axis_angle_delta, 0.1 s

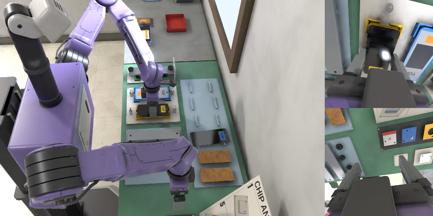R 404 -216 1002, 0 1 -100, -2 -100 -1, 94. L 358 245 865, 0 0 -100, 3 100 0, 63. Base. Camera 325 -635 1879, 6 65 -76, 100 -9 0

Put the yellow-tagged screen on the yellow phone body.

right position: 0.0 0.0 0.0
left position: -0.1 0.0 -0.2; rotation: -0.27 -0.02 0.96 0.1; gripper: 5.8
base: 0.0 0.0 0.0
